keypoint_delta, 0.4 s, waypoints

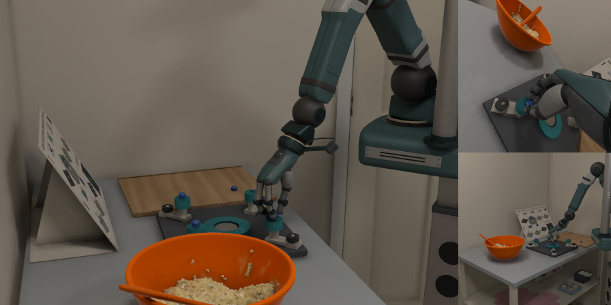R 101 512 1267, 1 100 1, -81 2 -59, 13, tips 15 32 124, 25 59 126, 7 60 125. Base. Camera 606, 0 28 96, 100 0 0

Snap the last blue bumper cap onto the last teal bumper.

R500500500511501508490501492t500494500i499509500m500508500 B500500500
